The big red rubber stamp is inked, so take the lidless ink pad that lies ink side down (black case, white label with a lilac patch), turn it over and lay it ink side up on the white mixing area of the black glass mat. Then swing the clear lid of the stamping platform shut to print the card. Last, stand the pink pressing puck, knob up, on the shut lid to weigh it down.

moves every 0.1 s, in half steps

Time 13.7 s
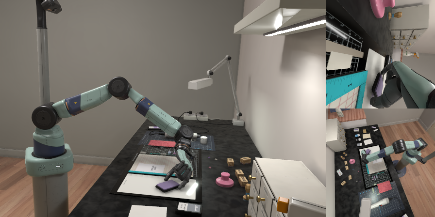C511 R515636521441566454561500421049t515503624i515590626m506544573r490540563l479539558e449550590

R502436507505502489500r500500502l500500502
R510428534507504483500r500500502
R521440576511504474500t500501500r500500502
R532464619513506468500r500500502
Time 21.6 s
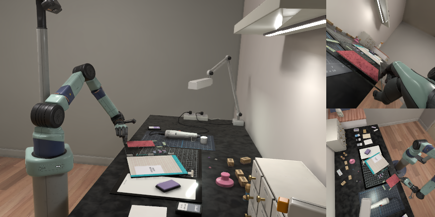C511 R447638653518579441524439425023t515520625i515573626m506543575r490540566l478539560e384540666

hold
R498492499
R498480499
R498462499502500501500
R501444498504502501500
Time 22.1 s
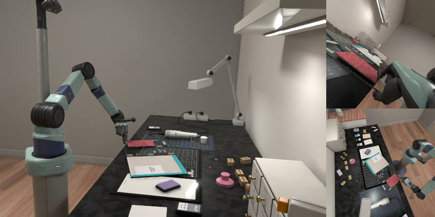C511 R447635653518579442524439425025t515519625i515573626m506543575r490540566l478539560e384538665

R504422495505502504500
R506406487509504506500t500502500
R508384471515504512500
R512366456522508518500t500503499
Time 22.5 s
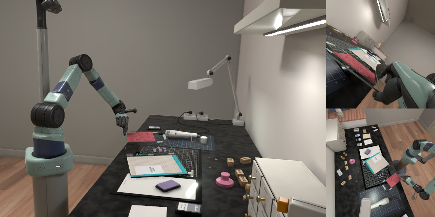C511 R448620651513583446525445421025t515518625i515573626m506543575r490540566l478539560e382527657

R517356436527508524500
R522354419530510529500t500504499
R527362402531510531500
R529372386533510532500
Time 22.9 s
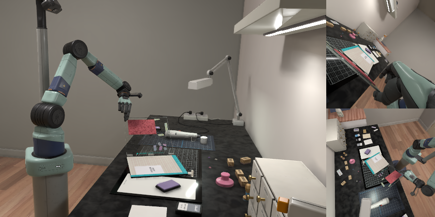C511 R451597639497592460528463411024t514519624i515573626m506543575r490540566l478539559e381508636

R533386372533508532500t501504500
R533400362534506528500
R532420358535502524500
R530438359532500519500t501503500
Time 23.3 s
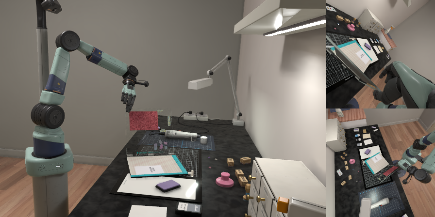C511 R456581617481596479529485405022t515521624i515573626m506543575r490540566l478539560e379497614

R526456372529500514500
R522470388524500511500
R520482404523500506500t501501500
R517490413523500506500t501500500
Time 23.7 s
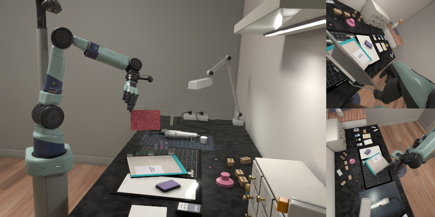C511 R459577600475597494530501404021t515523624i515573626m506543575r490540566l478539560e376494602

R516498417525500507500t501499500
R516502419528500505500t500498500
R518512412530500504500
R518520403531502502500e508500488
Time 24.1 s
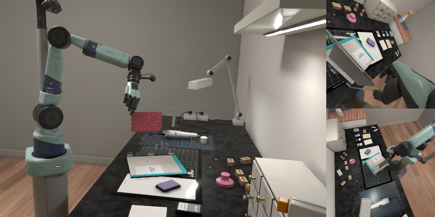C511 R462577587471595509529518406023t516521624i515573626m506543575r490540566l478539560e375493598

R522534388534502499500e522502494
R524550374536504497500
R527568362538504496500
R526586360540506496500
